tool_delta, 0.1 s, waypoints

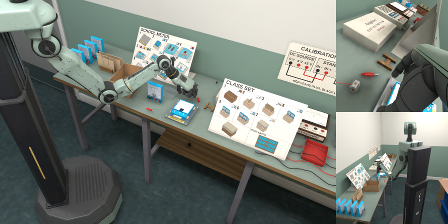R 139 1061 1297, 9 98 18, 92 -1 -40, 47, tips 20 11 149, 20 102 150, 8 52 90, -13 48 79. Base. Camera 1947, 2 68 73, 100 -2 0

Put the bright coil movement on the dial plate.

R524502517500515500487t500510500i500490500m500500500r500500500 B500500500
